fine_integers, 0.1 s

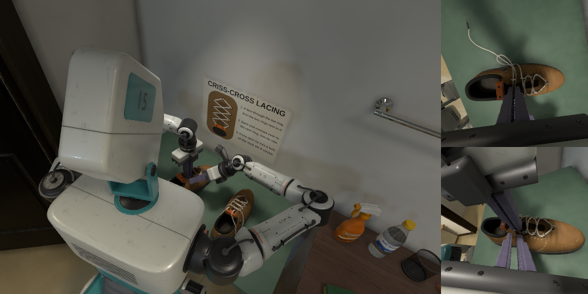R 405 9 105, -9 71 -70, 86 -30 -41, 12. L 418 46 112, 0 0 -100, 94 -33 0, 3. Base. Camera -180 -269 924, 70 21 -68, 37 -92 9
40489,936,10534,-20391,-12313,-4118,1250,41848,4613,11161,-25608,-18179,-53,333,0,0,0

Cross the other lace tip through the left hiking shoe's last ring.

40694,1298,10401,-20401,-12301,-4149,50,41845,4646,11169,-25618,-18159,-71,33,-4,0,-1
